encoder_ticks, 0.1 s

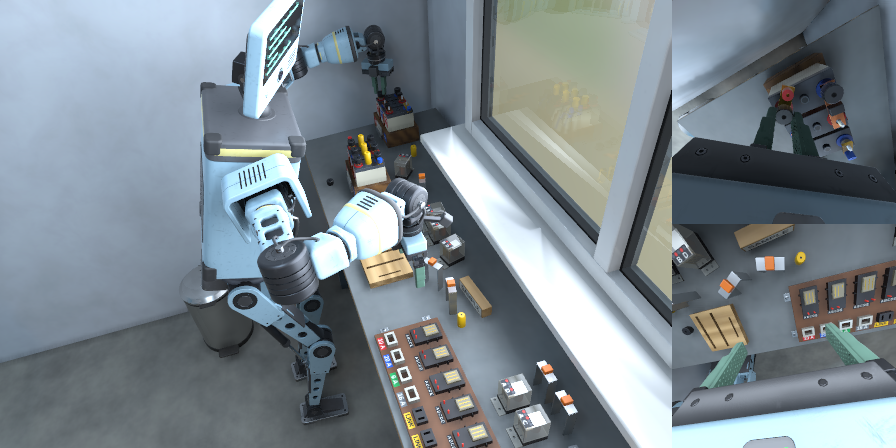R joints 29 104 -6 125 104 -85 32, 333 -436 204, 0 1 -100, 0 -100 -1, 110. L joints 109 61 -84 69 -92 95 -123, 536 514 169, 0 0 -100, 75 -66 0, 22. Torso joints 467. Base. Camera 96 -1275 1113, 7 76 -65, 96 -22 -15
2376,3232,1978,3465,3235,1076,2412,110,3283,2741,1090,2835,1003,3131,651,22,467,0,0,2048

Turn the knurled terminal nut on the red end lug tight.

2377,3232,1977,3465,3235,1076,2412,110,3278,2742,1098,2838,1001,3135,328,0,467,0,0,2048
